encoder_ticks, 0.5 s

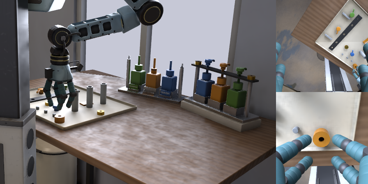R joints 57 36 -131 136 -154 76 67, 127 -122 72, 0 0 -100, -61 -79 0, 28, tips 19 -22 131, 19 22 131, -19 22 131, -19 -22 131. L joints 114 38 -96 95 -70 98 -33, 472 145 453, 0 0 -100, 0 -100 0, 112, tips 19 66 131, 19 -66 131, -19 -66 131, -19 66 131. Torso joints 841. Base. Camera -1075 -464 478, 96 7 -28, 9 -99 6
2691,2462,561,3593,292,2918,2808,28,19,-22,131,19,22,131,-19,22,131,-19,-22,131,3346,2481,959,3128,1248,3158,1675,112,19,66,131,19,-66,131,-19,-66,131,-19,66,131,841,0,0,2048

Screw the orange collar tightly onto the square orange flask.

2645,2440,552,3495,256,2861,2801,28,19,-22,131,19,23,132,-19,23,132,-19,-23,131,3346,2481,959,3128,1248,3158,1675,112,19,66,131,19,-66,131,-19,-66,131,-19,66,131,841,0,0,2048
